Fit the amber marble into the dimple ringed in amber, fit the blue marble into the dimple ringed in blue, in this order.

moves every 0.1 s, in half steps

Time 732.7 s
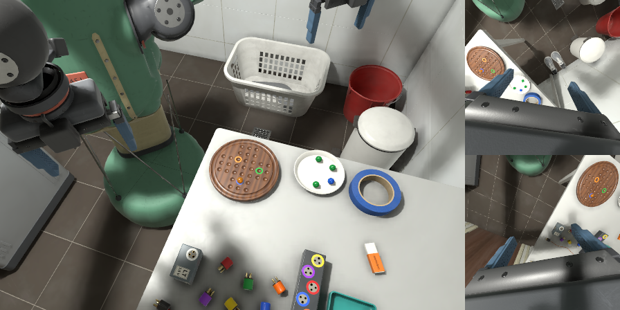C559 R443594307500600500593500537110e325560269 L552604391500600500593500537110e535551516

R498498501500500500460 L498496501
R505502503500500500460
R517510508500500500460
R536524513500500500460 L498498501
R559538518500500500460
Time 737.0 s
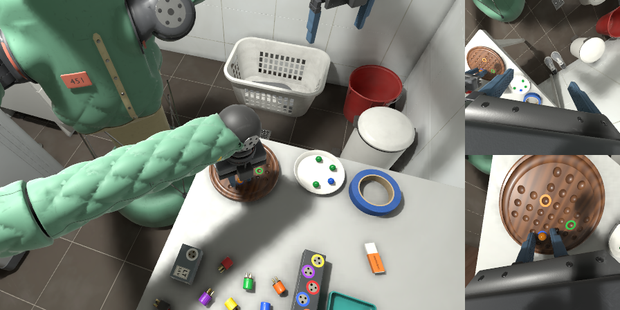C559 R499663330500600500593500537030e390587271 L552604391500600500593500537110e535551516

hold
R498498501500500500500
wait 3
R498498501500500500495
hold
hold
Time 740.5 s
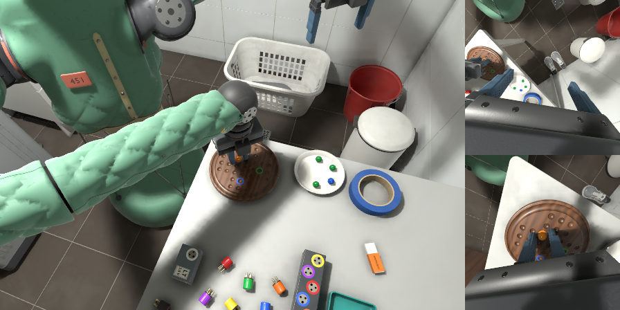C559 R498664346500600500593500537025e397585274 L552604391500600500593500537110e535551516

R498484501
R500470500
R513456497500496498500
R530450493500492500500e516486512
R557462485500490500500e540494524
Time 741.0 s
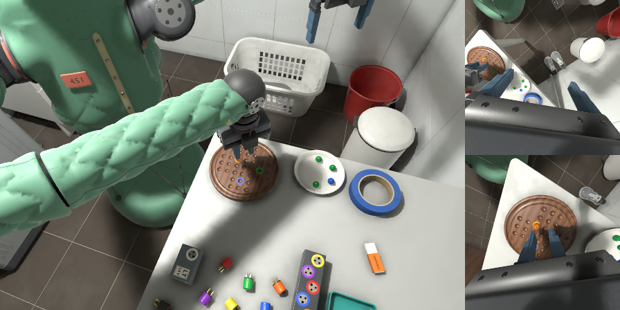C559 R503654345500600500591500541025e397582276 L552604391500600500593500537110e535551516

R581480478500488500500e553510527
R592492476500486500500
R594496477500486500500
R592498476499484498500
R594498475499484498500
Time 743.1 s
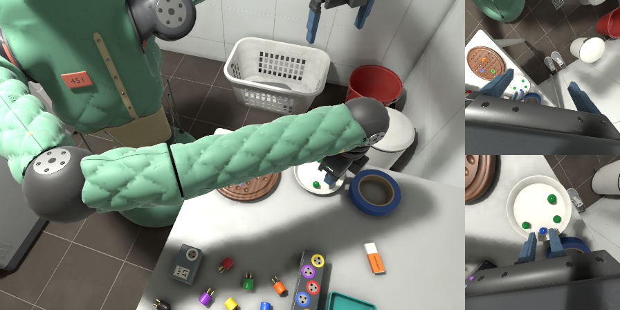C559 R555661331500600500570500571025e432596297 L552604391500600500593500537110e535550516

R497526503
R498520501
R498514501e514508511
R496508501e514504511
Re512510509
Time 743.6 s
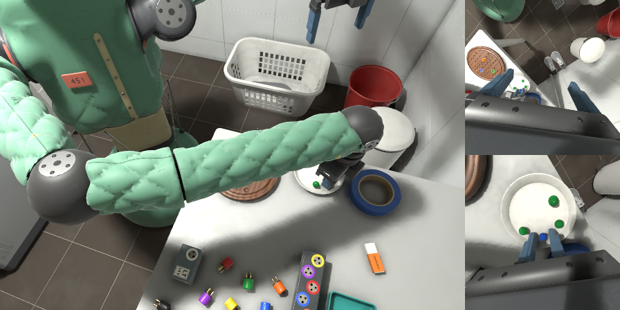C559 R554666331500600500570500571025e432598297 L552604391500600500593500537110e535551516

hold
hold
R498496500500500500486
hold
hold
hold
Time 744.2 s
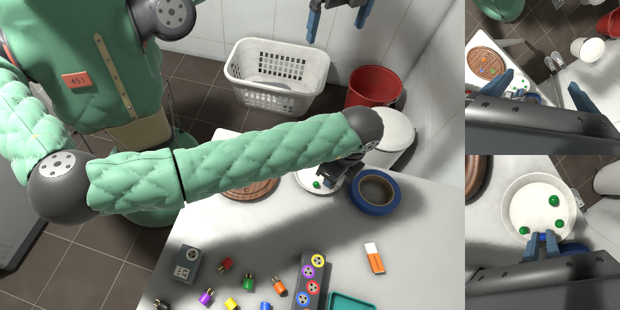C559 R555666331500600500570500571015e432598297 L552604391500600500593500537110e535551516

R498496501498500500495
hold
hold
hold
R498482501
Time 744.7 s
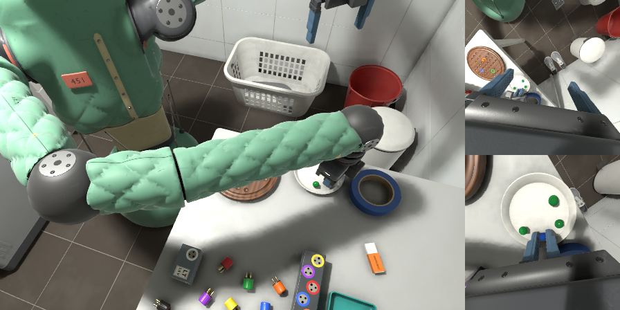C559 R555665331500600500570500572014e432598297 L552604391500600500593500537110e535551516

R494466501
R477448501
R457438500
R428454500e457474465
R401478501e440480451
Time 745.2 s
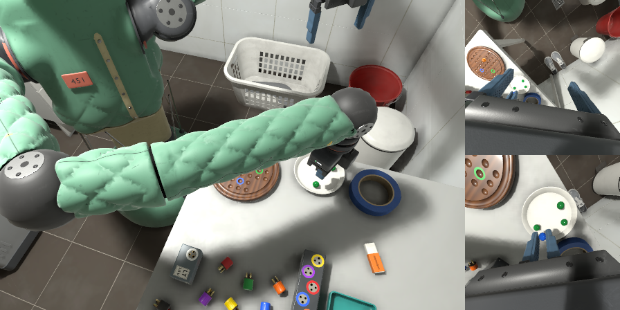C559 R546654331501600499570500571014e424591292 L552604391500600500593500537110e535551516

R389492501e431492445
R389496501e427498446
R385498500e426496450
R387498500e428494456
R391502501501500502500e431498461
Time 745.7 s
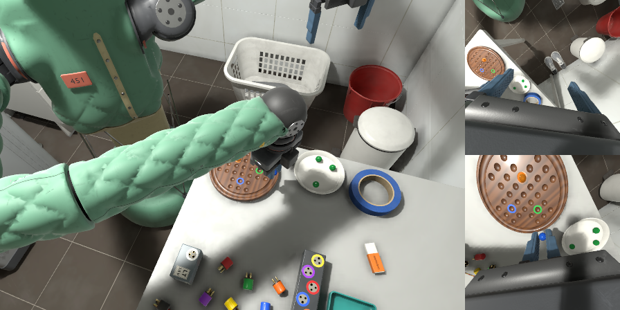C559 R516653331501600499570500572014e401586276 L552604391500600500593500537110e535551516

R403508502e440504467
R426516501e455510475
R452520501
R477516501 L500498502
R491508502
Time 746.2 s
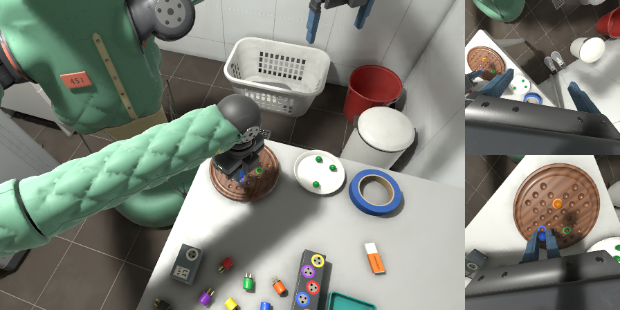C559 R499657331500600500570500572014e389587270 L552604391500600500593500537110e535551516

R496504501
hold
hold
hold
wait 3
R500498502
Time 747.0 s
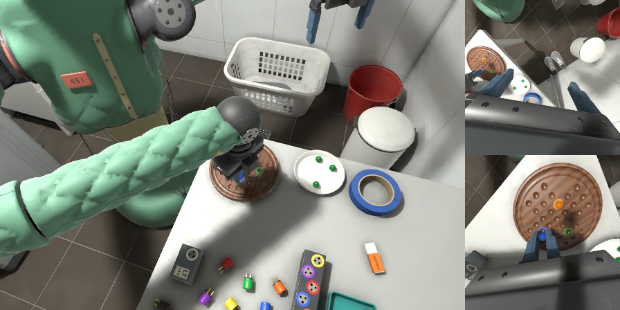C559 R499658331500600500570500572014e389588270 L552604391500600500593500537110e535551516

hold
hold
hold
R498506501
R498514501
R498516501
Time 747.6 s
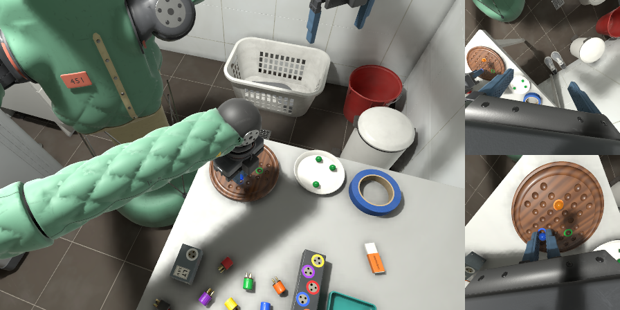C559 R499660331500600500570500572014e389589270 L552604391500600500593500537110e535551516

R498514501
R498510501
R498506501500498500510
hold
hold
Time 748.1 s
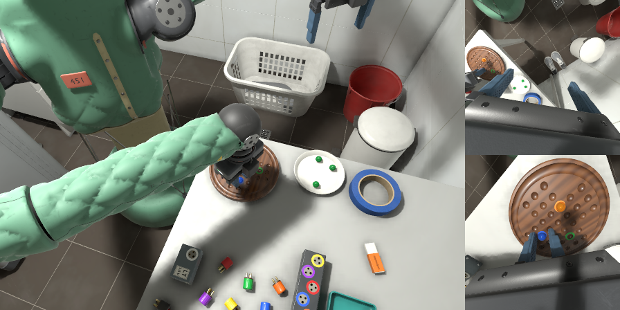C559 R499663331500600500569500572024e390591270 L552604391500600500593500537110e535551516

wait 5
R496498499
hold
hold
R498496501
hold
R498494501
R498482501
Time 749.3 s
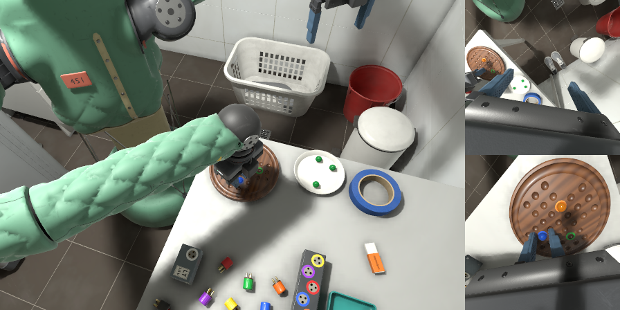C559 R499663331500600500569500572024e390591270 L552604391500600500593500537110e535551516

R498466501
R495436503e499472506
R493412504500502498540e494458509
R487404511500502498540e491452510
R479410518500500500540
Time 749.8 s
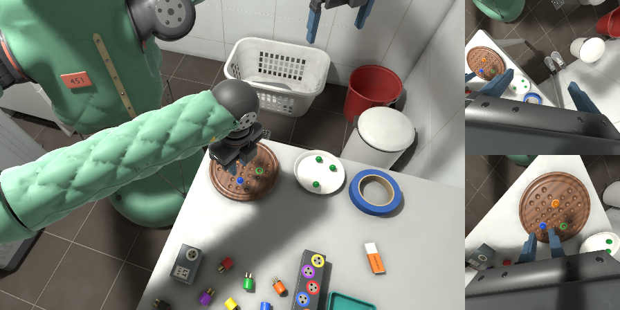C559 R497646332501600500570500572026e387581271 L552604391500600500593500537110e535551516

R479426518500500500540
R484448515502500500540
R490470508502500500540
R495484505500500500523
hold
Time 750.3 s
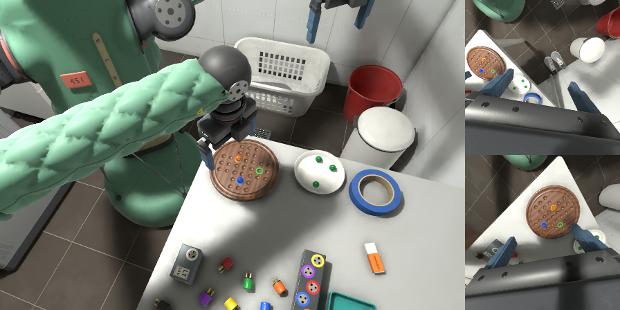C559 R494633335501600501570499572110e384575272 L552604391500600500593500537110e535551516

hold
hold
R496496501
hold
hold
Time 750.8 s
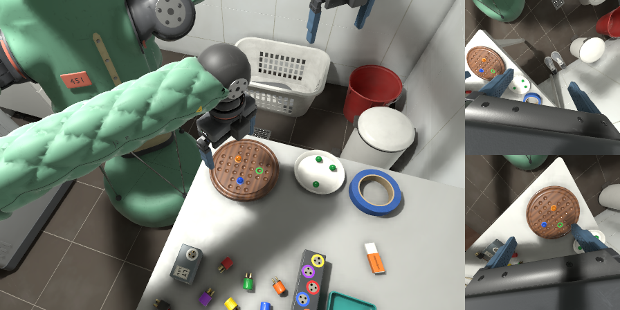C559 R494633335500600500570499572110e384575272 L552604391500600500593500537110e535551516

hold
hold
hold
hold
hold
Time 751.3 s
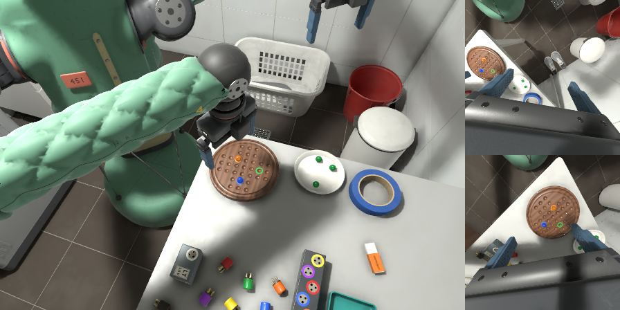C559 R494633335500600500570499572110e384575272 L552604391500600500593500537110e535551516

done
